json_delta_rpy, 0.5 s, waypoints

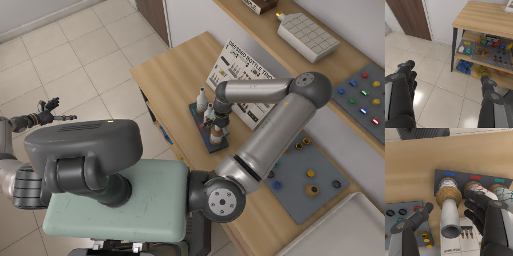R 446 -255 180, 3 1 -100, 81 59 3, 63, tips 0 -41 145, 23 39 147, 0 39 147, -23 39 146. L 566 577 92, 69 -46 -56, -58 -81 -6, 126, tips 0 76 145, 23 -74 146, 0 -73 147, -23 -74 147. Base. Camera -25 -183 1155, 43 5 -90, 5 -100 -3

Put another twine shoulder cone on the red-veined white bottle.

{"right": {"position": {"x": 0.6, "y": -4.7, "z": 83.3}, "rotation": {"roll": 0.1, "pitch": 0.0, "yaw": -0.7}, "grip": 0.49, "thumb": {"thumb_x": 0.0, "thumb_y": 0.4, "thumb_z": -0.2}, "index": {"index_x": 0.0, "index_y": -0.3, "index_z": 0.0}, "middle": {"middle_x": 0.0, "middle_y": -0.4, "middle_z": 0.0}, "ring": {"ring_x": 0.0, "ring_y": 0.1, "ring_z": -0.3}}, "left": {"position": {"x": -0.4, "y": 0.1, "z": 0.1}, "thumb": {"thumb_x": 0.0, "thumb_y": 0.0, "thumb_z": 0.2}, "index": {"index_x": 0.0, "index_y": 0.0, "index_z": 0.3}, "middle": {"middle_x": 0.0, "middle_y": 0.0, "middle_z": 0.2}, "ring": {"ring_x": 0.0, "ring_y": 0.3, "ring_z": 0.1}}}
